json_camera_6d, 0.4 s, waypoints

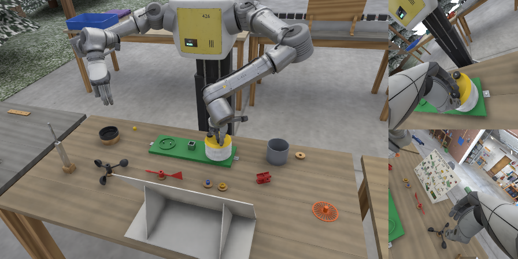R -334 -122 1093, 7 80 59, 19 57 -80, 33, tips 15 26 134, 25 75 135, 7 75 135, -11 44 71. L 109 41 1160, 8 80 59, 12 58 -81, 21, tips 15 -29 135, 26 -65 136, 7 -68 136, -11 -43 71. Base. Camera 847, -7 -80 -59
{"right": {"position": [-0.334, -0.122, 1.093], "rotation": [0.979, -0.172, 0.111, 0.191, 0.574, -0.796], "gripper": 0.033, "thumb": [0.015, 0.026, 0.134], "index": [0.025, 0.075, 0.135], "middle": [0.007, 0.075, 0.135], "ring": [-0.011, 0.044, 0.071]}, "left": {"position": [0.109, 0.041, 1.160], "rotation": [0.990, -0.133, 0.055, 0.123, 0.579, -0.806], "gripper": 0.021, "thumb": [0.015, -0.029, 0.135], "index": [0.026, -0.065, 0.136], "middle": [0.007, -0.068, 0.136], "ring": [-0.011, -0.043, 0.071]}, "base": [0.000, 0.000, 0.000]}

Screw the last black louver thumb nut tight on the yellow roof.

{"right": {"position": [-0.334, -0.121, 1.093], "rotation": [0.979, -0.173, 0.111, 0.191, 0.574, -0.796], "gripper": 0.033, "thumb": [0.015, 0.026, 0.134], "index": [0.025, 0.075, 0.135], "middle": [0.007, 0.075, 0.135], "ring": [-0.011, 0.044, 0.071]}, "left": {"position": [0.109, 0.042, 1.160], "rotation": [0.876, 0.235, -0.421, -0.478, 0.546, -0.688], "gripper": 0.002, "thumb": [0.018, -0.056, 0.125], "index": [0.024, -0.052, 0.131], "middle": [0.006, -0.055, 0.130], "ring": [-0.011, -0.043, 0.068]}, "base": [0.000, 0.000, 0.000]}
